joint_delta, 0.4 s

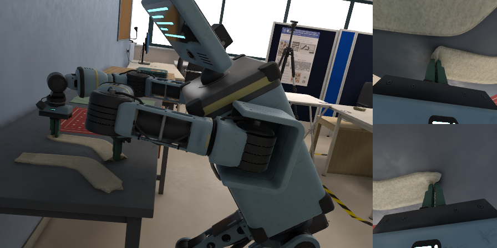R joints 125 28 -95 51 94 -86 -61, 687 -288 183, 2 1 -100, 99 -10 2, 5. L joints 129 -5 -97 89 95 -82 124, 421 -117 183, 0 -1 -100, 50 -86 1, 4. Torso joints 296. Base. Camera 298 889 618, -10 -96 -27, -99 7 13

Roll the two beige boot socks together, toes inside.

R534491515510506460514495 L540527528527539471499501 T498 B500500500
